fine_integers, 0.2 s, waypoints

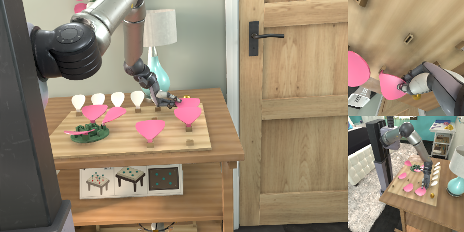R 500 -394 856, -16 -94 -29, 32 23 -92, 1, tips 12 30 105, 18 43 106, 3 45 106, -11 44 103. Base. Camera -649 -340 1237, 94 -3 -35, -6 -100 -7
50027,-39425,85566,5476,24083,-18292,141,1230,3003,10540,1770,4337,10584,299,4472,10569,-1120,4356,10264,0,0,0

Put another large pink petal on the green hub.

50047,-39408,86795,5461,24014,-18267,0,1337,4118,10132,1769,4069,10418,348,4388,10433,-1051,4036,10220,1,-3,0
